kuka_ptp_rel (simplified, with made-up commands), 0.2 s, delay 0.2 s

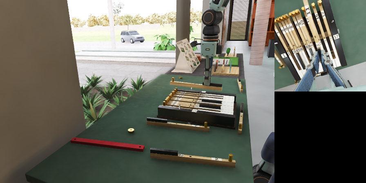R joints 11 21 -7 134 5 24 -17, 356 -103 127, 1 -1 -100, -8 -100 1, 9. Torso joints 446. Base. Camera 243 867 405, 42 -85 -32, -90 -43 -5

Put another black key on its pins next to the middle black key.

PTP_REL {A1 0.46, A2 1.31, A3 0.67, A4 0.18, A5 0.29, A6 -1.34, A7 -0.62}
GRIP(0.0)
